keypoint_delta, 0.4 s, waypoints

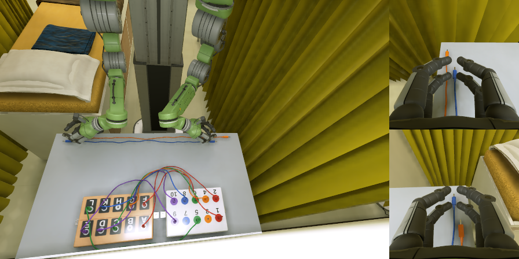R -429 778 410, -86 50 -8, -9 1 100, 10, tips 18 -13 147, 18 13 147, -18 12 146, -18 -12 146. L 210 776 464, 86 50 6, 6 0 -100, 9, tips 18 12 147, 18 -13 146, -18 -13 147, -18 12 147. Base. Camera 851, 14 84 53, 99 -16 0

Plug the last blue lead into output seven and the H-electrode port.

R493532496500500497500500506t500500500i500500500m500500500r500500500 L498533494499500506499501497t500500500i500500500m500499500r500500500 B500500500
